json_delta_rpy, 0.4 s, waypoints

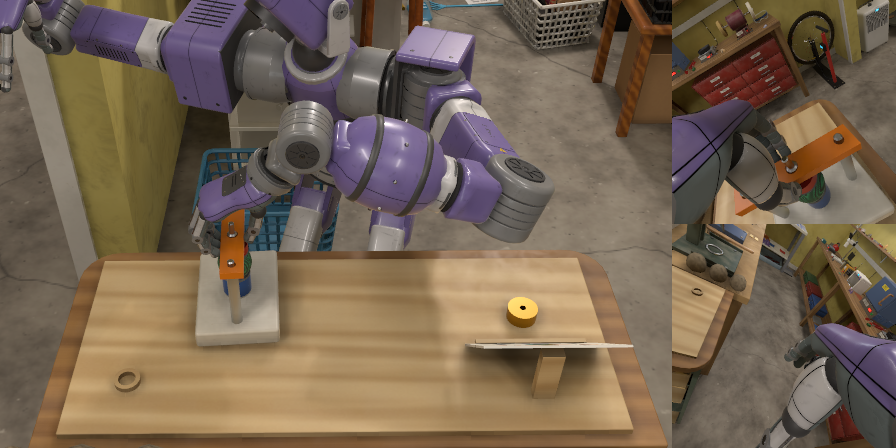R 318 -401 1153, 0 0 -100, 100 0 0, 96, tips 15 -12 123, 21 106 124, 4 106 125, -13 107 122. L 456 3 1036, -11 -5 -99, -37 93 0, 30, tips 15 -25 124, 21 -70 125, 4 -70 125, -12 -70 122. Base. Camera 1241 433 1827, -71 -25 -66, -33 94 0

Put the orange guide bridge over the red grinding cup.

{"right": {"position": {"x": 0.0, "y": 0.0, "z": 0.1}}, "left": {"position": {"x": -2.4, "y": 8.5, "z": 33.6}, "rotation": {"roll": -0.1, "pitch": 0.0, "yaw": 0.0}, "grip": 0.55, "thumb": {"thumb_x": 0.0, "thumb_y": 12.6, "thumb_z": -0.1}, "index": {"index_x": 0.0, "index_y": -11.6, "index_z": 0.0}, "middle": {"middle_x": 0.0, "middle_y": -11.7, "middle_z": 0.0}, "ring": {"ring_x": 0.0, "ring_y": -12.5, "ring_z": -1.0}}, "base": {"forward": -0.1, "left": 0.2, "turn_left": 0.0}}
